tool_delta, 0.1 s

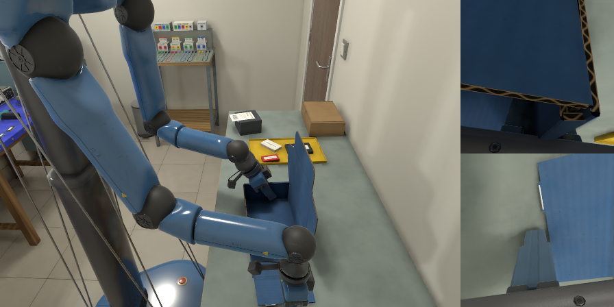R 121 723 411, 0 100 0, -4 0 100, 0. L 122 720 819, 53 85 2, -4 0 100, 14. Base. Camera 745, -2 55 83, 100 3 0

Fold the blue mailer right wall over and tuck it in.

R498500501500500500500 L504502511499497500498 B500500500
